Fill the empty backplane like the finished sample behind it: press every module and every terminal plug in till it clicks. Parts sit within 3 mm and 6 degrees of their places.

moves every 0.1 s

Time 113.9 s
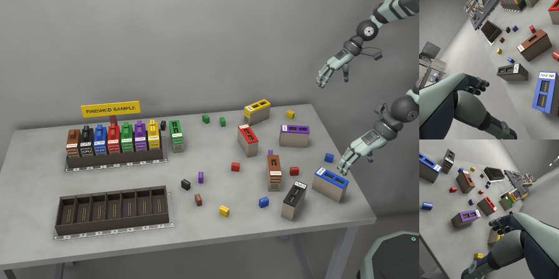C540 R612701568501600499406501467080t513490603i518589604m503590605r489590602e660609540 L605706470501600500595499533081t513510603i518411604m503411605r489410602e678624444

R502499499 L502499499
hold
R502501501500500499500
R502503503500500497500e499500505
R503506505501501495500e500499508 L501500500
R504508506501501494500e501498511
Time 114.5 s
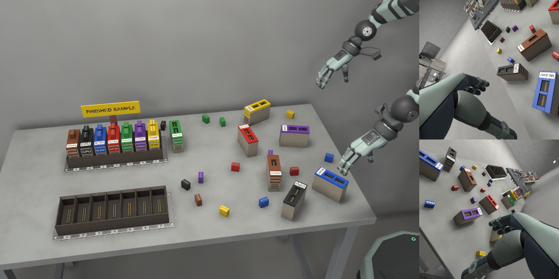C540 R612703569505600500405505468080t513490603i518589604m503590605r489590602e660609542 L605706470501600500595499533081t513510603i518411604m503411605r489410602e678624444

R505510507501502492500e501498514
R504511509501502490500e502499517
R504511509501503488500e503499520
R504511509501504488500e503499522
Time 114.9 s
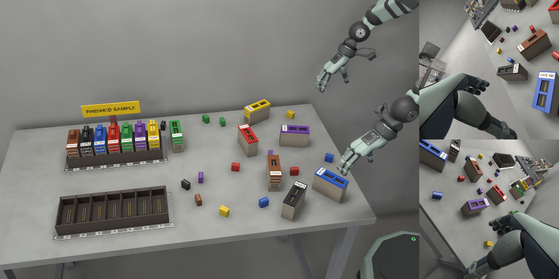C540 R614707573519598500406519470080t513490603i518589604m503590605r489590602e661608549 L605707470501600500595499533081t513510603i518411604m503411605r489410602e678624444

R503509509501504487500e504499525
R502507508501505487500e504501527
R500504506500507487500e505502529
R499502502499508487500e505504531
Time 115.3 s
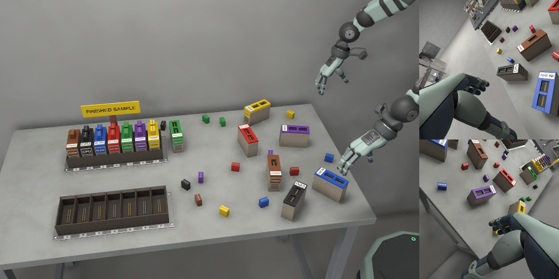C540 R615711576538593499410536477080t513490603i518589604m503590605r489590602e663608560 L605706470501600500595499533081t513510603i518411604m503411605r489410602e678624444

R497500497498507487500e504507533
R495499490497505489500e503511534
R493499481496502491500e500515535
R491501473494497494500e496519535
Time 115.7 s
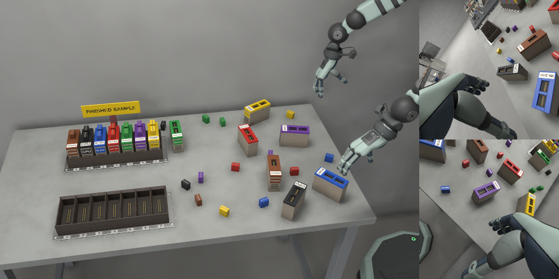C540 R613711572552585492416550481080t513490603i518589604m503590605r489590602e665612574 L605707470501600500595499533081t513510603i518411604m503411605r489410602e678624444

R490504466493492498500e492523533
R490506462492486503500e490527530
R491506461493482507500e489529527
R491504463493481510500e490530525
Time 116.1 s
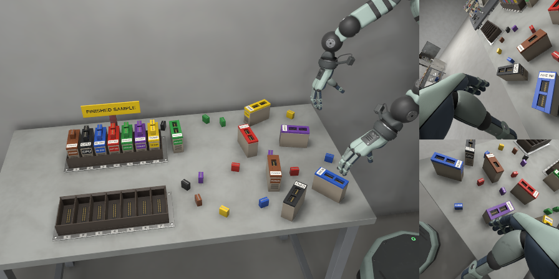C540 R608713557552585492420545461080t513490603i518589604m503590605r489590602e662622587 L605707470501600500595499533081t513510603i518411604m503411605r489410602e678624444

R491500467494482512500e491531523
R492495473494483513500e494531522
R492490479495485514500e496530521
R492487485496487514500e498529519
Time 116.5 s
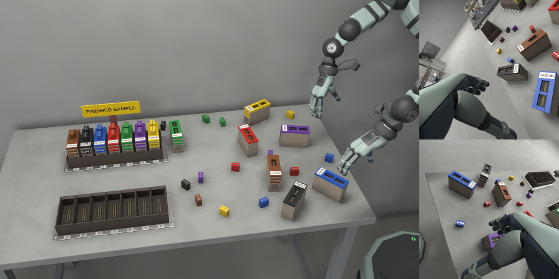C540 R603712546537593496426527438080t513490603i518589604m503590605r489590602e660634597 L605706470501600500595499533081t513510603i518411604m503411605r489410602e678624444

R493485491497489514500e500528517
R494485497498491513500e502526515
R494484503499492513500e503524514
R495485509500494512500e504523513
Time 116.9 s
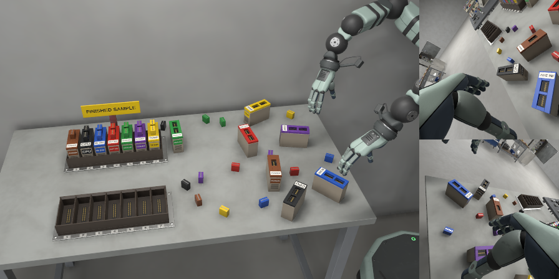C540 R599706545518598497432510428080t513490603i518589604m503590605r489590602e661646604 L605706470501600500595499533081t513510603i518411604m503411605r489410602e678624444

R497487512501496510500e505520511
R499489514501498508500e505518509
R500490514501498507500e506515508
R500492514502499506500e505514507
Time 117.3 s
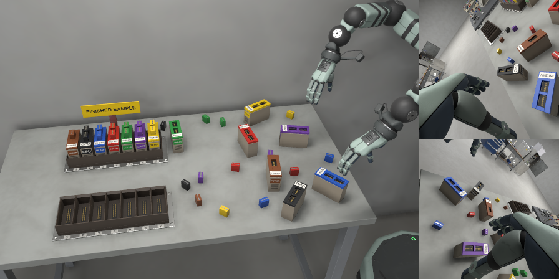C540 R597701551505600498434502425080t513490603i518589604m503590605r489590602e664654609 L605706470501600500595499533081t513510603i518411604m503411605r489410602e678624444

R501494512502499505500
R502496508
R501497504501500502500
hold
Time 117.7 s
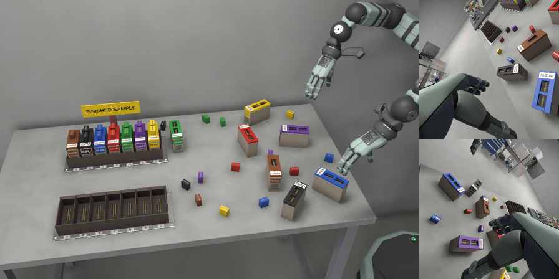C540 R597700555500600500434500424080t513490603i518589604m503590605r489590602e665657610 L605706470501600500595499533081t513510603i518411604m503411605r489410602e678624444

hold
R502499499
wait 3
R502499499
R503498499
R503498499
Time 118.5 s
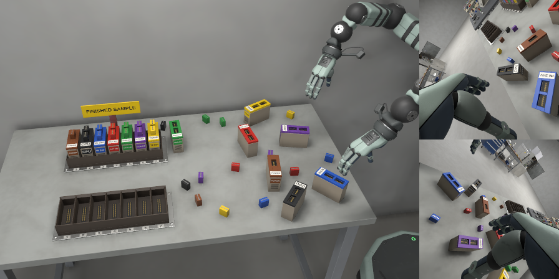C540 R597700555500600500434500425080t513490603i518589604m503590605r489590602e665657610 L605707470501600500595499533081t513510603i518411604m503411605r489410602e678624444

hold
R502499499
hold
Li500499500
Lt500505498i500494497m500497498r500499500
Lt500512494i500486493m500490495r500494497
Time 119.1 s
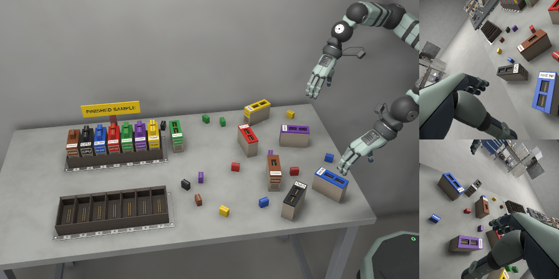C540 R597699555500600500434500425080t513490603i518589604m503590605r489590602e665657610 L605706470501600500595499533081t513513602i518409604m503409604r489409602e678624444

Lt498516490i500482488m500484490r500490494
Lt499515489i500482487m500483489r500484489
Lt500510492
Lt501505495i500495495m500494494
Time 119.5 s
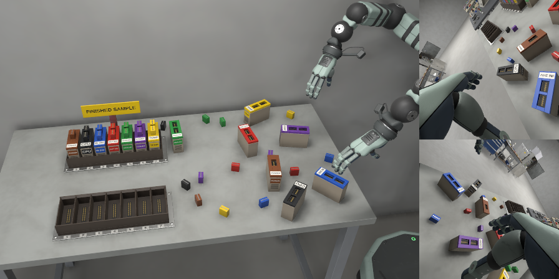C540 R597699555500600500434500425080t513490603i518589604m503590605r489590602e665657610 L605706470501600500595499533081t512529591i518390590m503391593r489393592e678624444

Lt501503497r500494495
hold
L501502502500504500500t500497502i500505504m500503503r500502501
L499511507500514500500t500494504i500505503m500502501
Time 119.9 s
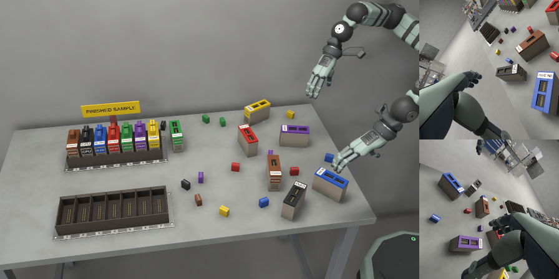C540 R597699555500600500434500425080t513490603i518589604m503590605r489590602e665657610 L605707471501600500596499528081t513530591i518392592m503391592r489391590e678624443

L496521514500525501500t500500499i500501501m500499500r500501501
L493530520500536501500t500499501i500501501m500502502r500501501
L492536525500543500500t500492505i500506504m500504502
L491538527501545500500t500501500i500501501m500501501
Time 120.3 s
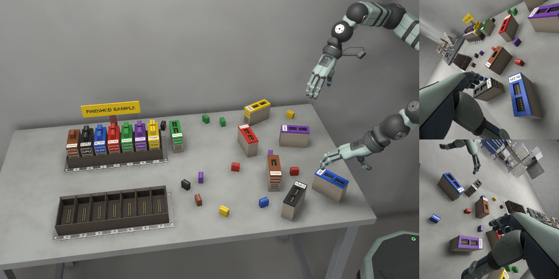C540 R597699555500600500434500425080t513490603i518589604m503590605r489590602e665657610 L602721480501600499597499476081t513525594i518396595m503394594r489393591e673631438

L492536525501543501500t500500501i500501500m500500501
L494530521501536501500t500489506i500508503m500505502
L496520515500526501500t500502499i500499500m500501501
L499509507500513501500t500503498i500497499
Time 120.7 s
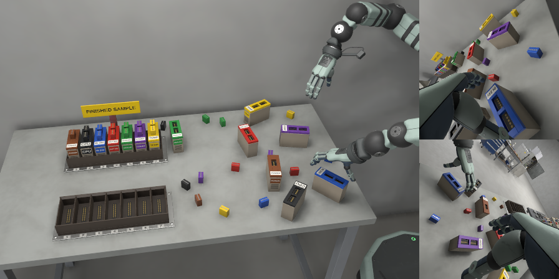C540 R597699555500600500434500425080t513490603i518589604m503590605r489590602e665658611 L598732488500600500576500435081t512523596i518398595m503395595r489393591e667643438

hold
hold
hold
hold
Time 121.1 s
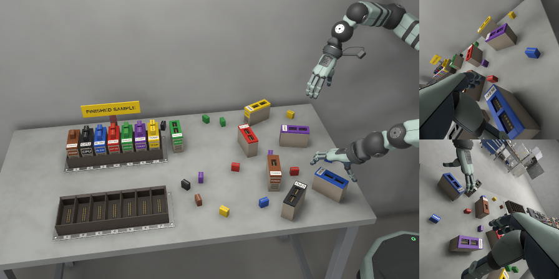C540 R597699555500600500434500425080t513490603i518589604m503590605r489590602e665657611 L599732488499600500575500434081t513527593i518395594m503394595r489393591e667644438

hold
L502499499
hold
hold
hold
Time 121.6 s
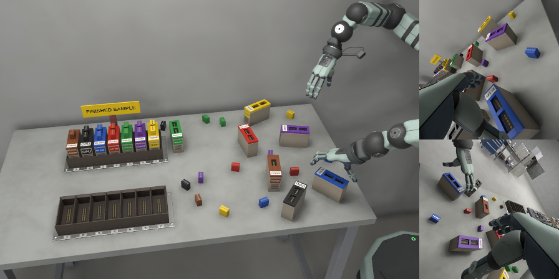C540 R597699555500600500434500425080t513490603i518589604m503590605r489590602e665657611 L599732488499600500576500434081t513527593i518395594m503394595r489393591e667644438

L501508499500500499500t500497502i500504502m500503502r500503502
L500517500t500495504i500506504m500505504r500505504
L501519500m500505504
L501514500i500503503m500505504r500505504
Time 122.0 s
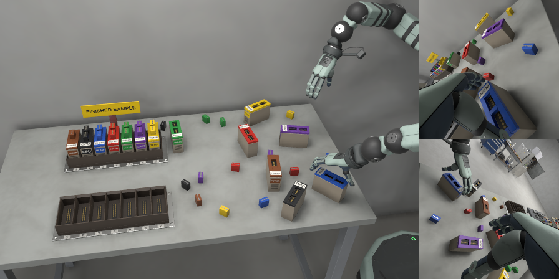C540 R597699555500600500434500425080t513490603i518589604m503590605r489590602e665657610 L599737488501600500576500435081t513523596i518400597m503398598r489397594e665648438

L502507499t500498501i500504503m500506504r500505504
Li500505503m500506503r500506504
Lt500498501i500506503m500506503r500506504
Lt500497502i500501500m500505503r500507503
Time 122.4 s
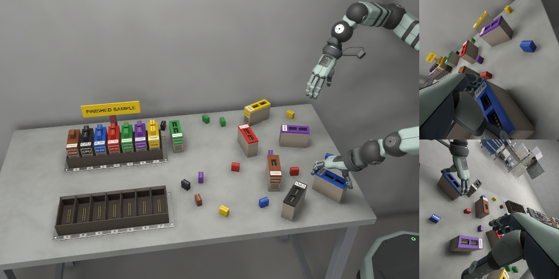C540 R597699555500600500434500425080t513490603i518589604m503590605r489590602e665657611 L599739488500600500576500434081t513521597i518404600m503405602r490404599e665649438

Lt500496503m500505503r500507503
Lt500501499m500505502r500506502
Lt500495502i500502501m500502500r500501500
Lt500483505i500509503m500504500r500501500
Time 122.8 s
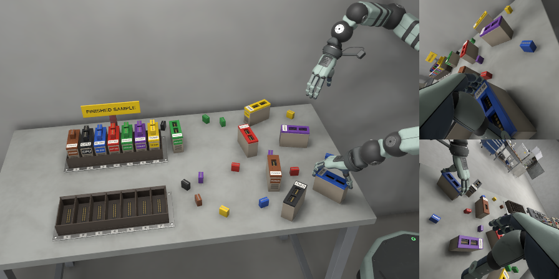C540 R597699555500600500434500425080t513490603i518589604m503590605r489590602e665657611 L599739488500600500576500434081t513520598i518405600m503408604r489408601e665649438

Lt500471507i500515505m500508500r500502501
L501500500t500471506i500515504m500511501r501504501
Lt499472505i500516505m501513502r501506502
Lr501507502
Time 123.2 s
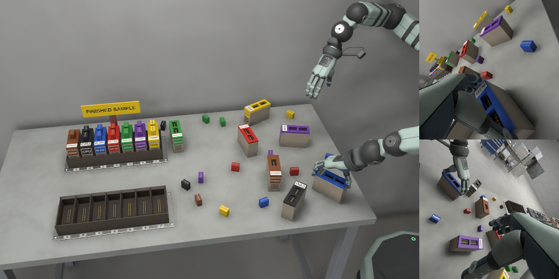C540 R597699555500600500434500425080t513490603i518589604m503590605r489590602e665657610 L598739488500600500576500435081t513515601i518406601m503407604r489407601e665649439

L502498500i499517505
L502486499t498473505
L501471499
L501456499
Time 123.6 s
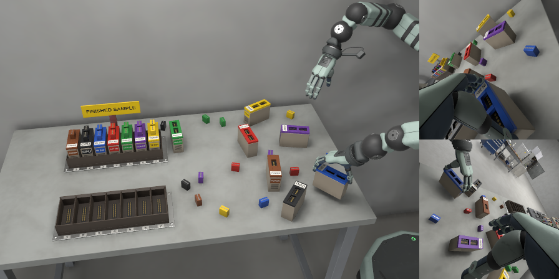C540 R597700555500600500434500425080t513490603i518589604m503590605r489590602e665657610 L598732488501600500576500434081t513516601i518406601m503407604r489407601e666645438

L502450500e511475496
L502453499e511478496
L502461499t497473504
L501477499
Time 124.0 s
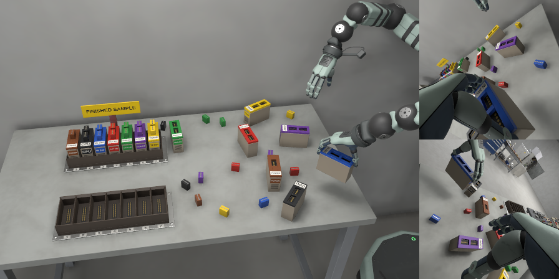C540 R597699555500600500434500425080t513490603i518589604m503590605r489590602e665658611 L599714488500600500576500434081t513515601i518406601m503407604r489407601e671635437

L501491500
hold
Lt497475504m501514502r501508502
hold
B501502497
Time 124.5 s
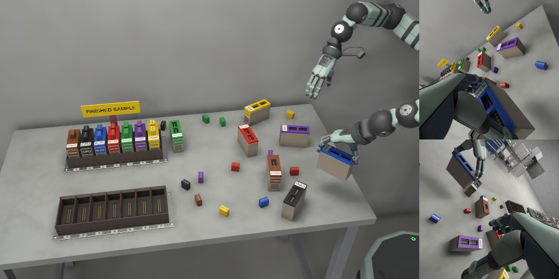C540 R597699555500600500434500425080t513490603i518589604m503590605r489590602e665658610 L598714488501600500576500435081t513515601i518406601m503407604r490407601e672634437

B503506493
Lt496476504i500518505 B506511488
B508516483
B510520477
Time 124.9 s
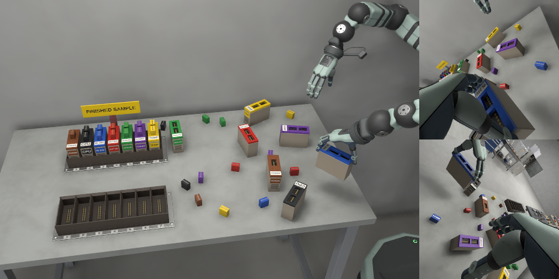C540 R598699555500600500432500427080t513490603i518589604m503590605r489590602e668657608 L597714488500600500573500432081t513515601i518406601m503407604r490407600e669634434

B512524472
B515528467
B518533462
B520537458
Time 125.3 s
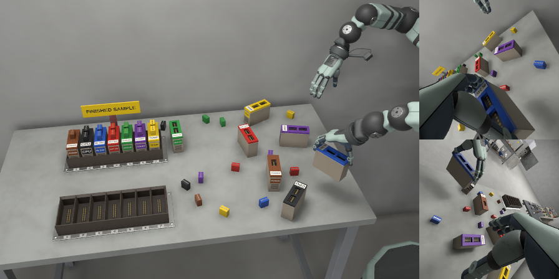C540 R602699555500600500425500433080t513490603i518589604m503590605r489590602e676657601 L595714488500600500567500426081t513515601i518406601m504407604r490407601e661634428

B522540454
B523543450
Lt496477504m501514502 B525547445
B528550442
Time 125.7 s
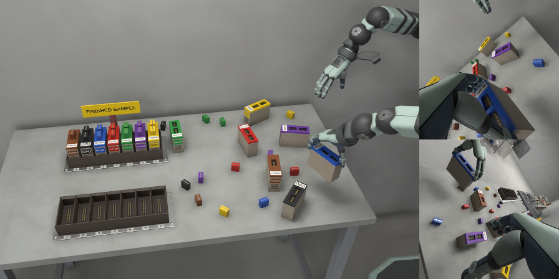C540 R607699553500600500417500445080t513490603i518589604m503590605r489590602e687657588 L590714488500600500555500417081t512515601i518406601m504407604r490407601e647634419

B530553438
B531555435
B533558432
B534560429
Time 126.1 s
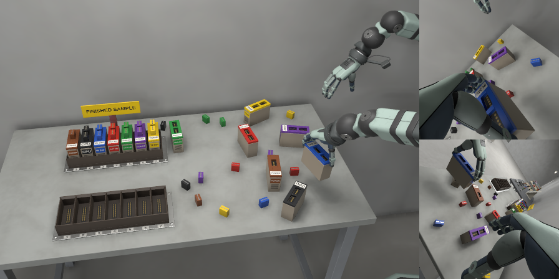C540 R613699550500600500408500461080t513490603i518589604m503590605r489590602e699657570 L585714490500600500539500408081t512516601i518406601m504407604r490407601e627634411

B536562427
B536563425
B538565424
B538566422
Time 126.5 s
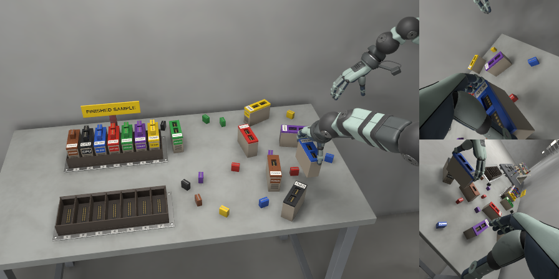C540 R620699546500600500402500482080t513490603i518589604m503590605r489590602e707657547 L579714493500600500518500402081t512516601i518406601m504407604r490407601e604634407

Lt497478504i499517504r501509503 B539567421
B539567421
B539567420
Lt498478504r500510503 B539567420
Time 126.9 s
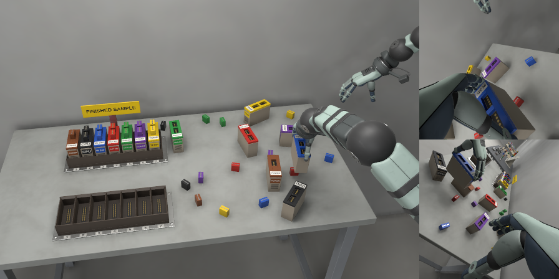C540 R625699539500600500400500505080t513490603i518589604m503590605r489590602e711657520 L573714497500600500495500400081t512516601i518407601m504407604r490407601e578634408

B539567421
B539566422
B538565423
B537564424
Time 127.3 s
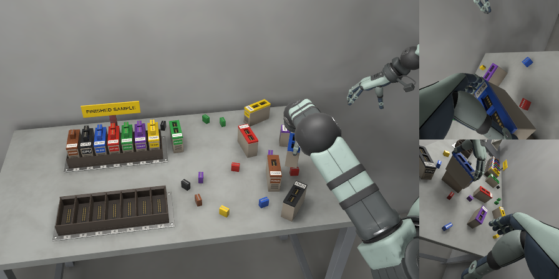C540 R629699532500600500404500528080t513490603i518589604m503590605r489590602e708658494 L569714503500600500472500404081t513516601i518407601m504407604r490408601e553634416

B536563426
Lt497479504r501511503 B535561429
B533559431
B532556434
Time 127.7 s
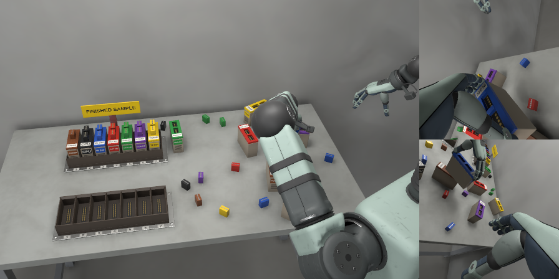C540 R631699525500600500412500548080t513490603i518589604m503590605r489590602e700658471 L566714509500600500453500412081t513516601i518407601m504408604r490408601e532634427

B530554436
B529551440
B527548443
B525545448
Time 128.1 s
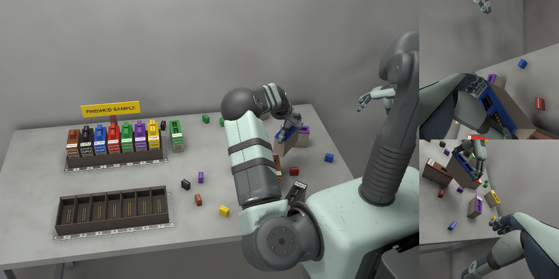C540 R631699519500600500422500562080t513490603i518589604m503590605r489590602e690658453 L565714515500600500438500422081t513516601i518407601m504408604r490408601e517634440

B522542451
Lt496480504m500514502 B520538456
B518534460
B516530465
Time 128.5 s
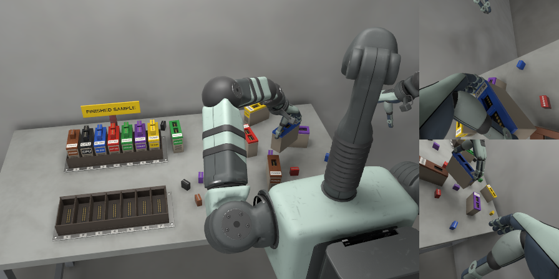C540 R631699514500600500431500572080t513490603i518589604m503590605r489590602e681658441 L564714519500600500428500431081t513516601i518407601m503408605r490408601e507634451

B514526470
B512522475
B509518480
B506513485
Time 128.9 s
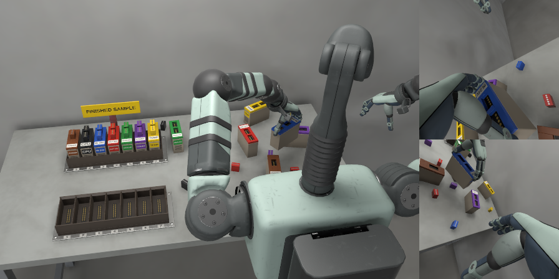C540 R630699512500600500437500577080t513490603i518589604m503590605r489590602e674658435 L564714522500600499423500437081t513516601i518407601m503408605r490408602e502634458

B504508490
B502504495
hold
hold
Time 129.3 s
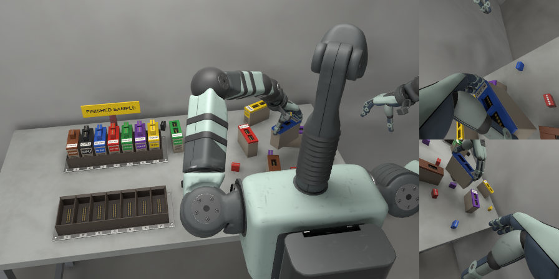C540 R631699511500600500438500579080t513490603i518589604m503590605r489590602e673658433 L565714522500600500422500438081t513516601i518407601m503408605r490408602e501634459

hold
hold
L492489496500495500500
L483481492500487500500t495479503r501511503
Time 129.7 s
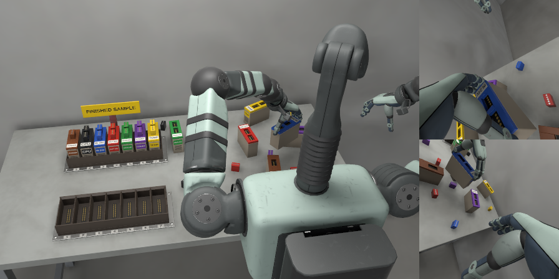C540 R631700511500600500438500578080t513490603i518589604m503590605r489590602e673658433 L564713522500600499423499436081t513516601i518407601m503408605r490408602e500633459

L467481485500474500500
L451488478500462500500
L442495475500456500500
L441500476500454500500
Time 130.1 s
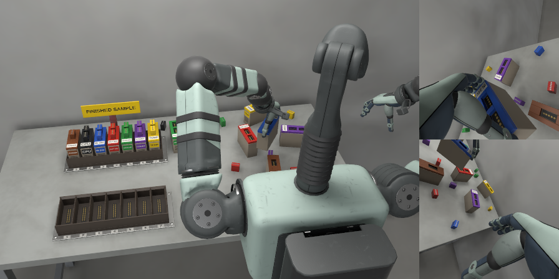C540 R630699510500600500438500578080t513490603i518589604m503590605r489590602e673658433 L546708514500600499462499408081t513516601i518407601m503408605r490408602e492621450

L442504477500454500500
L442504477500453500500
L442504476500453500500t495480503i499518504m501515501r501513503
L441504475500454501500
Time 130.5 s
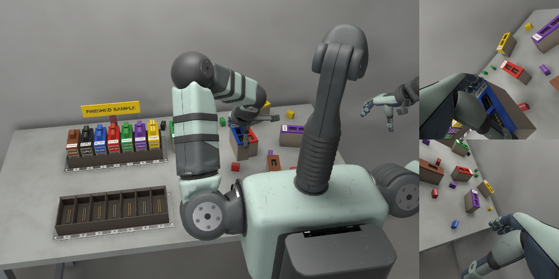C540 R631700511500600500438500578080t513490603i518589604m503590605r489590602e673658433 L522709505501600500528500404081t513515601i518407601m503407605r490408602e492616444

L441504475499454501500
L441504476499453500500e497503503
L441504476500453500500e492506506
L441505475499453500500
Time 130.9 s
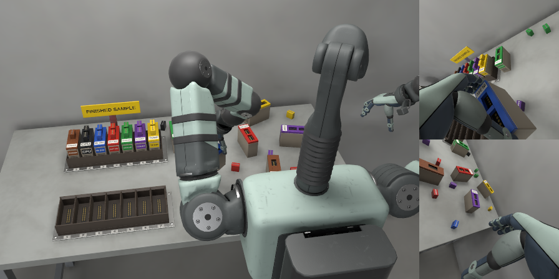C540 R631699511500600500438500578080t513490603i518589604m503590605r489590602e673657433 L498711495501600501581500441081t513516601i517407601m504408604r490408602e490616444

L441505475499453500500e493504503
L441504475499453500500e492504502
L442503476500454501500e491504502
L442503476500454500500e485507503
